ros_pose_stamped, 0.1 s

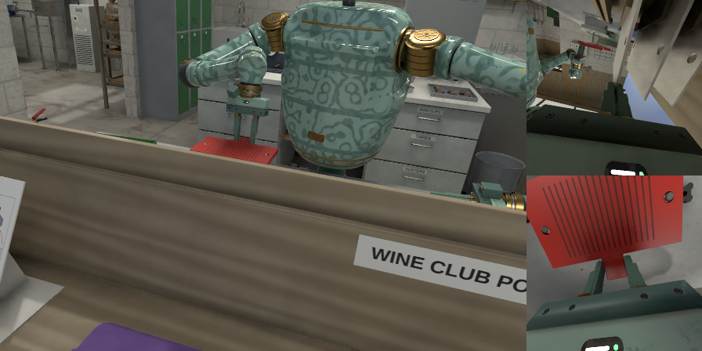R 362 -113 140, 16 6 -98, 35 -94 0, 36. L 380 421 158, 35 -94 -5, 94 35 -1, 3. Base. Camera 1197 553 527, -74 -52 -42, -60 80 7
right_pose: {position: {x: 0.3623, y: -0.1131, z: 0.1401}, orientation: {x: -0.980, y: -0.179, z: -0.087, w: 0.016}}
right_gripper: {position: 0.0356}
left_pose: {position: {x: 0.3798, y: 0.4212, z: 0.1578}, orientation: {x: 0.411, y: 0.596, z: -0.396, w: 0.565}}
left_gripper: {position: 0.0032}
base: {forward: 0.0000, left: 0.0000, turn_left: 0.000}

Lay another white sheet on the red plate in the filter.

right_pose: {position: {x: 0.3619, y: -0.1124, z: 0.1081}, orientation: {x: -0.980, y: -0.179, z: -0.090, w: 0.017}}
right_gripper: {position: 0.0253}
left_pose: {position: {x: 0.3797, y: 0.4213, z: 0.1576}, orientation: {x: 0.411, y: 0.596, z: -0.396, w: 0.565}}
left_gripper: {position: 0.0002}
